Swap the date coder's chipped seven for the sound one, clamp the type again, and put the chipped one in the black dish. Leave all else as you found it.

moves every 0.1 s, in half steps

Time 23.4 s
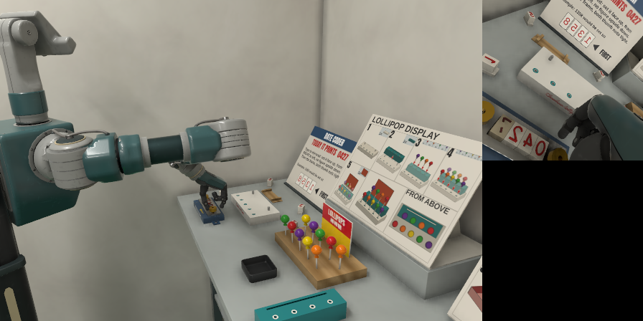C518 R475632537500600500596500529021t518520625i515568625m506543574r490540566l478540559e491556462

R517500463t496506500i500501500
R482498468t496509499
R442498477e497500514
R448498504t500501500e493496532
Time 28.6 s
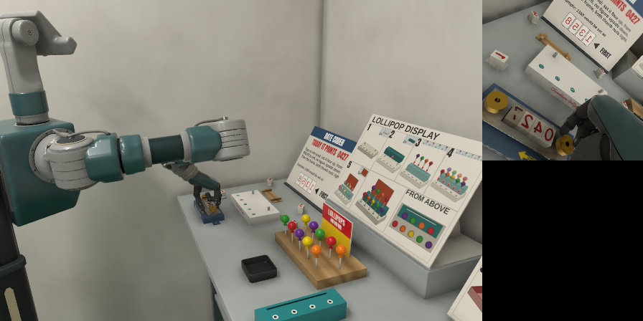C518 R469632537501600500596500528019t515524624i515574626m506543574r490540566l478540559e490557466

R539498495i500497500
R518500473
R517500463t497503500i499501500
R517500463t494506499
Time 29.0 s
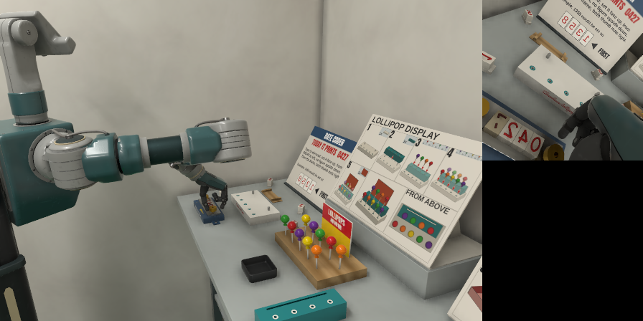C518 R475632536500600500596500529022t519519625i515568625m506543574r490540566l478540559e491556459

R483498466t495509499
R442498477e497500514
R450498504t501501500e494500530
R480500528t501499500e491496535
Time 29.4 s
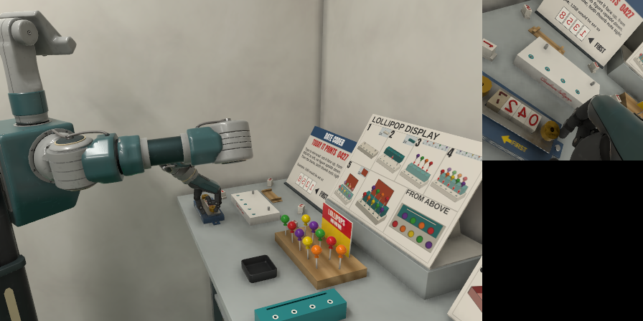C518 R470632530501600500596499528015t514526624i515569625m506543574r490540566l478540559e491556460

R491500537e491500533
R487498541i501497500
R511500533t500499500i502493499
R540498521i502491499
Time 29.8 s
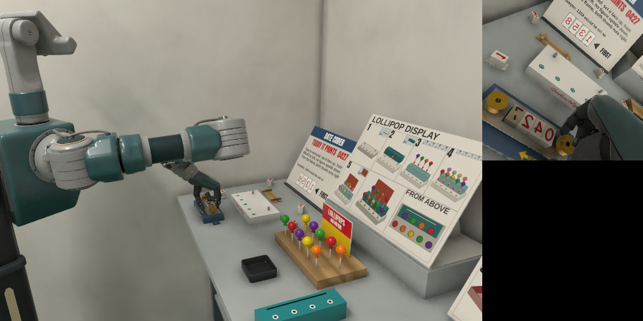C518 R470632538501600500596500528018t515525624i515571625m506543574r490540566l478540559e489556466

R541498495i500497500
R518498473i499500500
R515500463t498504500
R517500463t495506499i500501500
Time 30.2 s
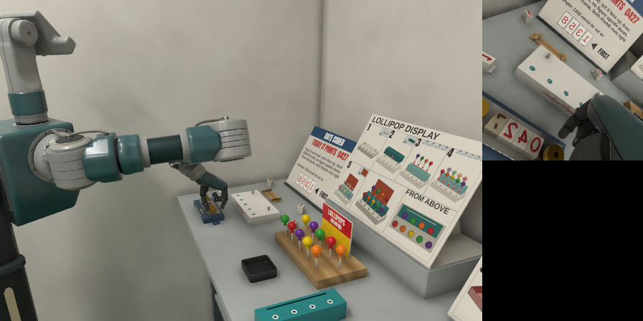C518 R475632536500600500596500529023t519518625i515569625m506543574r490540566l478540559e491556460

R483498466t495509499
R442498477t498507499
R448498504t501501500
R480500528
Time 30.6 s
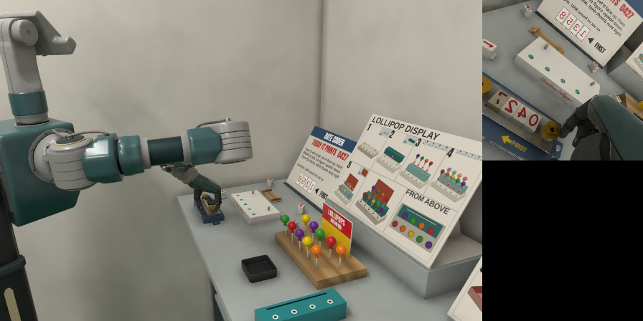C518 R470632530501600500596499528015t514526624i515570625m506543574r490540566l478540559e491556460

R491500537t501498500
R489500539i501496500
R511500533i502492499
R540498521i501491499
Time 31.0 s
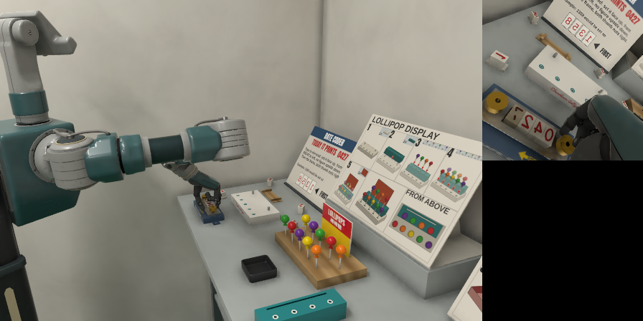C518 R470632538501600500596500528018t515524624i515571626m506543574r490540566l478540559e490557466

R539498495i500497500
R518498471i500501500
R515500463
R517500463t495506499
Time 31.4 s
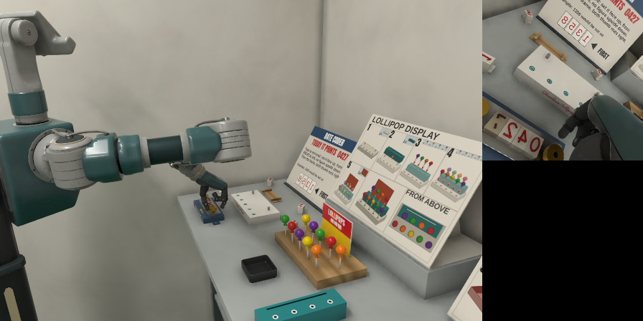C518 R476632534500600500596500529023t518518625i515569625m506543574r490540566l478540559e491556459

R483498466t495509499
R442498477
R448498504t500501500e493496532
R479500530t501499500
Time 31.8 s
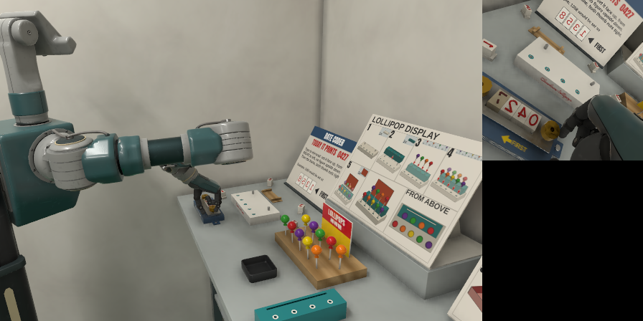C518 R470632530501600500596499528016t514526624i515570625m506543574r490540566l478540559e491556460

R491500539t501498500
R489498539i501496500
R512498531i502492500
R541498519i501491499
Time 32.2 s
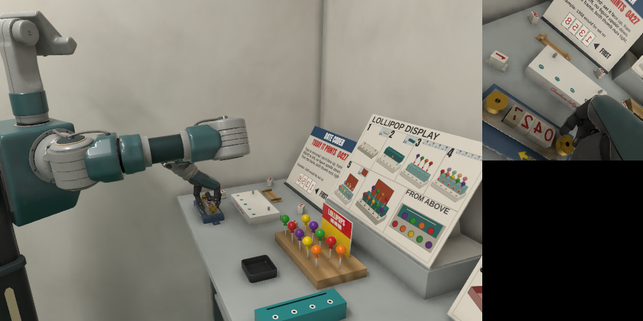C518 R470632538501600500596500528018t514524624i515571626m506543574r490540566l478540559e489556466

R541498495i500497500
R514500475i499500500
R492500477t498504500i500501500
R481500488t496506500i500501500
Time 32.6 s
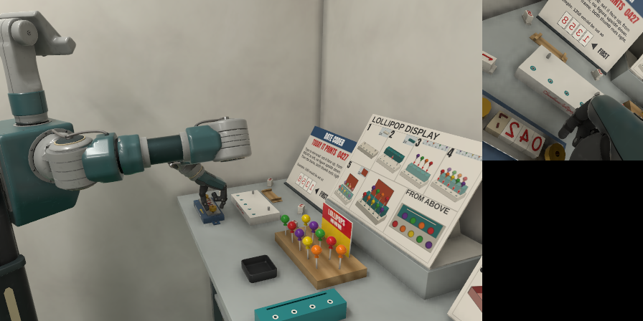C518 R474632535500600500596500528020t517521625i515569625m506543574r490540566l478540559e491556461

R482500499t497506500
Rt499502500
Rt501499500
hold
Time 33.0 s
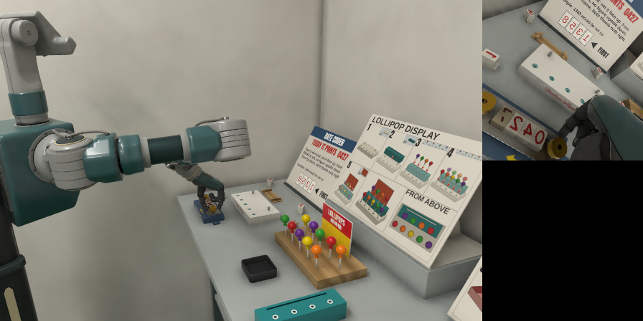C518 R473632535500600500596500528016t515525625i515569626m506543574r490540566l478540559e490556462

R494498496
R484498475
R475498460
R483500485
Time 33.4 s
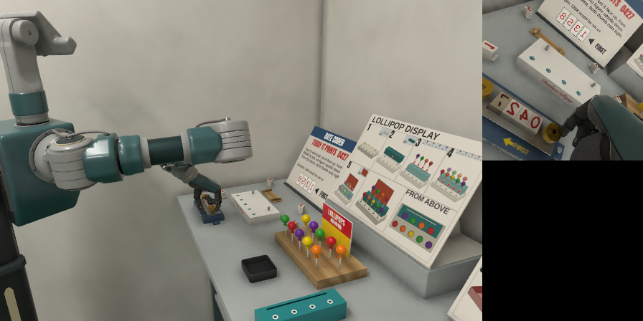C518 R470632530501600500596499528018t515524625i515572626m506543574r490540566l478540559e491556460

R494500522
R491500539i500497500
R487500539i501496499
R511500533i502492499
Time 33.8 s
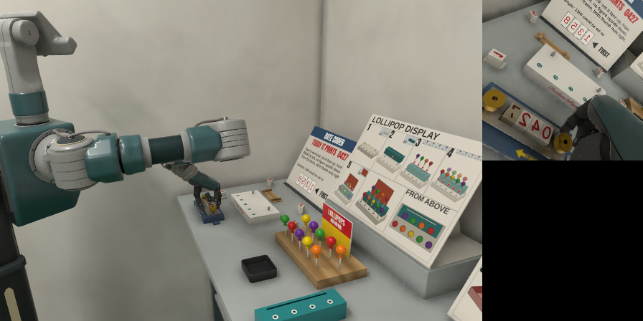C518 R469632537501600500596500528019t515524625i514573626m506543574r490540566l478540559e490557465

R541500519i502490499
R539498495i501497500
R516498473i500501500
R515500463t496504499i499502500
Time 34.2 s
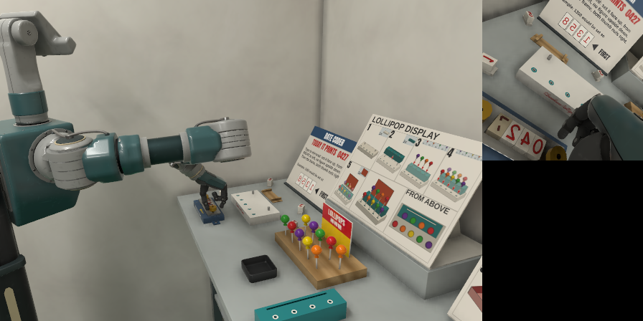C518 R475632537500600500596500529021t520520625i516568625m506543574r490540566l478540559e491556462

R517500463
R483498466t494509498
R442498477t498506499i500501500
R450498504t500501500
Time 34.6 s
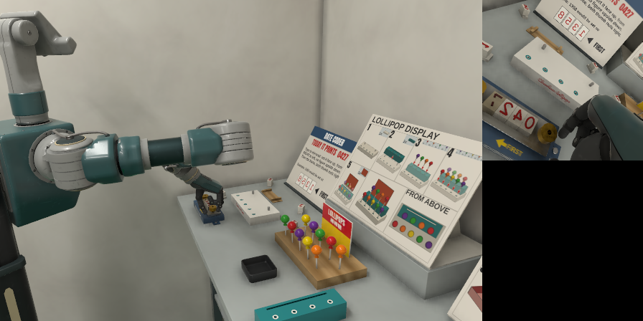C518 R470632529500600500596500529015t513526624i515569625m506543574r490540566l478540559e492557458

R479500530t501499501
R491500537
R487500539t501499500i501496500
R511500533i502492499
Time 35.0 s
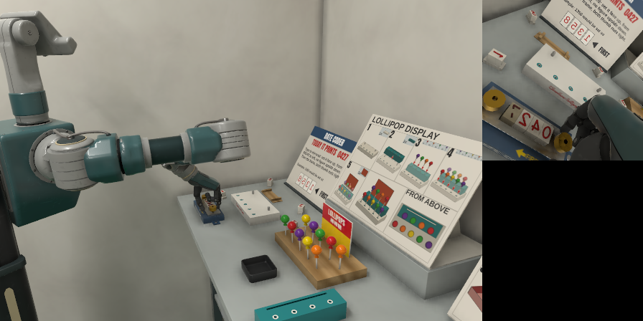C518 R469632537500600500596500528019t515525624i514574626m506543574r490540566l478540559e490557465

R540498521i502491499
R541498495
R518500471i499500500
R515500461i499502500e509492463
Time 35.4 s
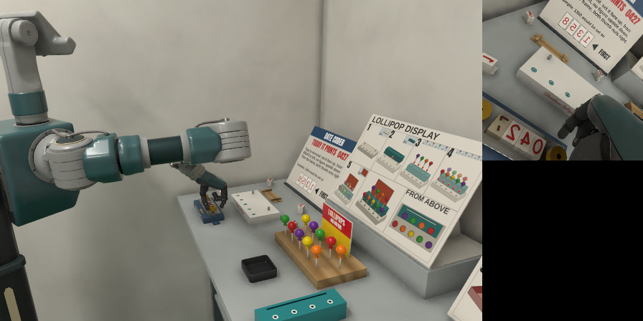C518 R475632535500600500596500529022t519519625i515568625m506543574r490540566l478540559e491557461

R517500463t495506499
R482498468t497508499
R442500477
R448498504t501500500
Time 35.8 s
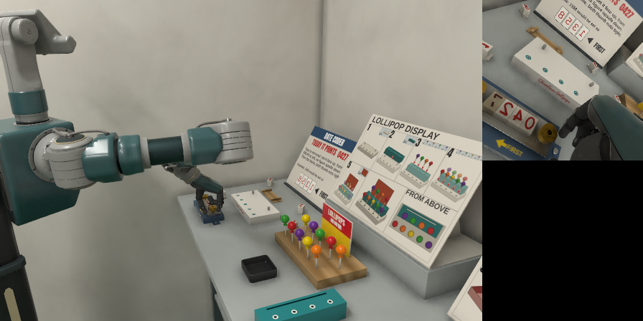C518 R470632529500600500596500529016t514526624i515570625m506543574r490540566l478540559e492556458

R480498528
R491500537
R487500537i501495500
R512500529i502492499
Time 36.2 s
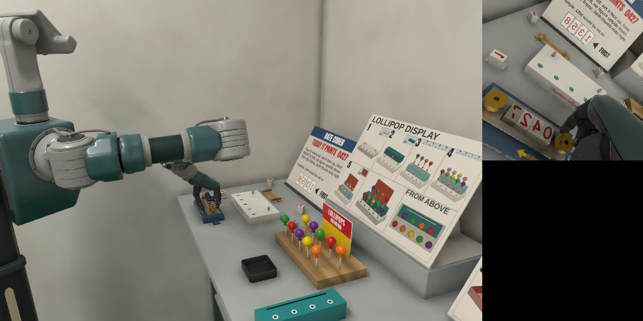C518 R469632537501600500596500528019t515525624i515573626m506543574r490540566l478540559e490557465

R543500518i501491499
R541498495i500497500
R518498475i500501500
R515500463
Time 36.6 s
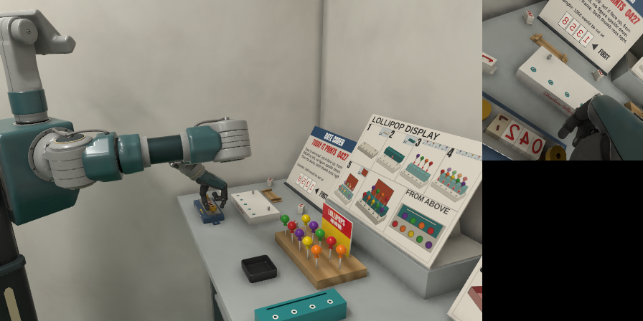C518 R475632535500600500596500529023t517518625i515569625m506543574r490540566l478540559e491556461

R519500467t496507499
R495500494t498508499
R463498517t499506499i499500500
R462498519t501501500
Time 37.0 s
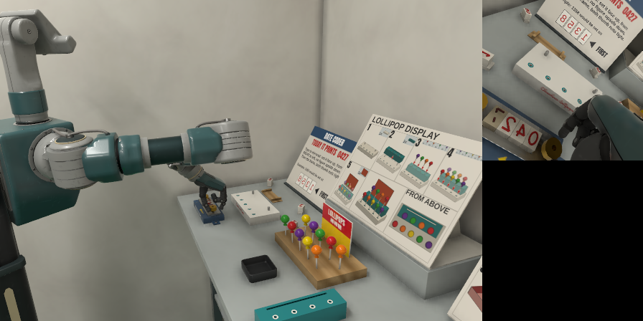C518 R473632535500600500596500529015t513526624i515569625m506543574r490540566l478540559e491557460

R483498509
Rt502498500
hold
Rt500499500
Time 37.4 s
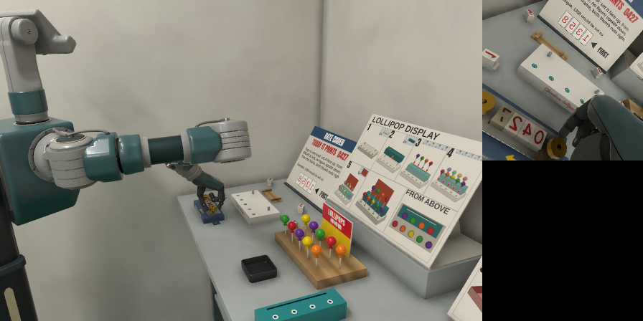C518 R473632535500600500596500528017t515525624i515569625m506543574r490540566l478540559e491557462

hold
R496500500t500504500i500496500
hold
Ri500496500
Rt500503500i500501500
Rt500501500i501497500
Rt500507499i501491498m500500498r500501498l501500499
Rt500507498m500500497r500500497l501500497
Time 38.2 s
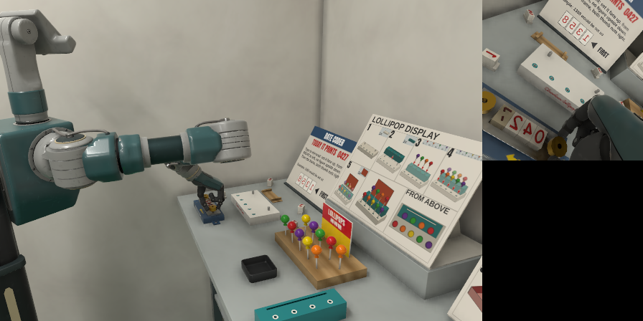C518 R473632535500600500596500528011t515528624i515566625m506543573r490540565l479540559e491557462

Rt501508498i501491498m500500497r500500497
Rt501508498i501491498m500500497r500500497l501500498
R496496502m500500497r500500497l500500498
Rm500500497r500500497l500500498
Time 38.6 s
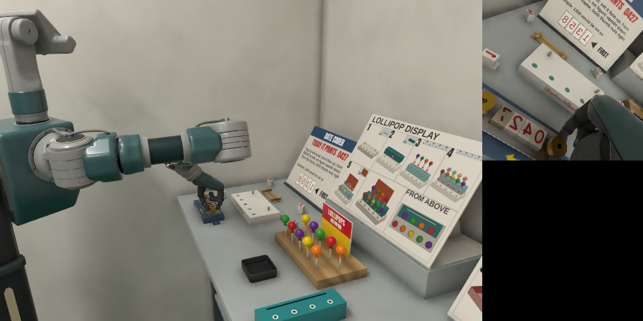C518 R473632535500600500596500528010t515529624i515565625m507543570r490540562l479540556e491557462

R496494502m500500497r500500497l500500498
Rt501510498i502489497m500500497r500501497l500501498
R496494502t501512497i502487496m500500497l500501498
R496492502t502514496i503485495m500500497l500501498
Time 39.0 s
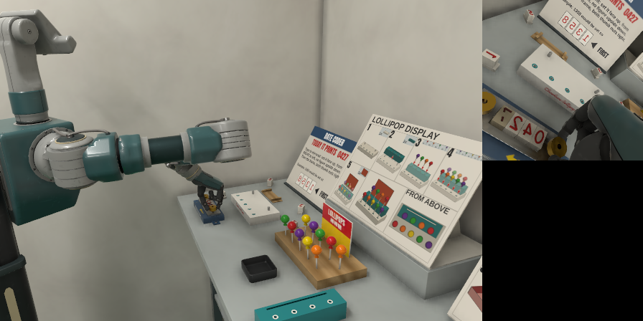C518 R472632535500600500596500528010t515530624i515566625m507543565r490541558l478541553e491557462

Rt502515495i503483494m500501498r500501499
R498496500t502518494i503482494l500501499
R498496498500500502500t502515496i502485496m500501499r499501499l500501499
R498494498t501508498i501491498m500501499r499501499
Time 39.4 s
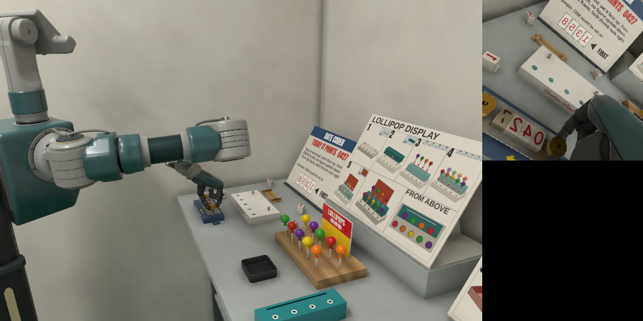C518 R472630535500600500596500529010t515530624i516564625m507544563r490541557l478542551e491556462

R498490500t501507498i501492498
R501486490r500501499
R504480472
R512482447
